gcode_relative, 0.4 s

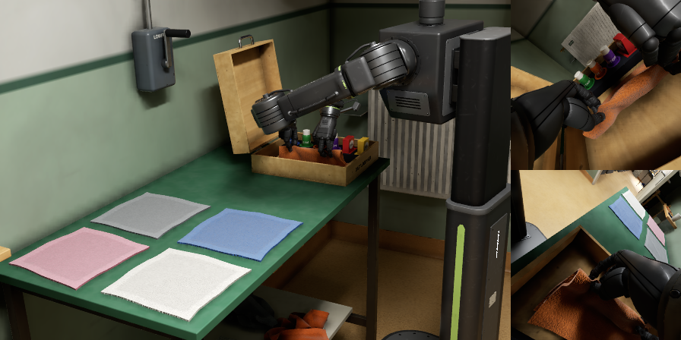R 403 -48 888, 4 -17 -98, -19 97 -18, 0, tips 10 38 102, 21 46 105, 0 48 105, -9 36 47, -18 35 43. L 539 -20 888, 1 -9 -100, -19 98 -9, 3, tips 15 -35 103, 20 -50 106, 9 -51 105, -8 -36 47, -18 -35 43. Base. Camera -709 1580 1532, 62 -71 -33, -76 -65 -4

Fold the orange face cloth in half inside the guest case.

T1 G91 G1 X-1.6 Y11.5 Z-23.2 A-2.7 B-0.5 C0.0 S0.0
T2 G91 G1 X-2.2 Y12.2 Z-21.6 A-1.3 B0.0 C0.0 S0.0
